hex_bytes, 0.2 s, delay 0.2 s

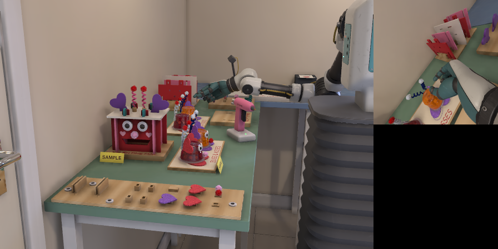R 47 332 1662, -86 36 -36, -32 18 93, 7, tips 15 31 124, 15 63 126, 7 44 74, -10 40 66, -22 39 60. Base. Camera 434, 0 27 96, 100 0 0

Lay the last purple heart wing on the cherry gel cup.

800800800800800800ED7800800800800800800800800800800800800800800800800800800
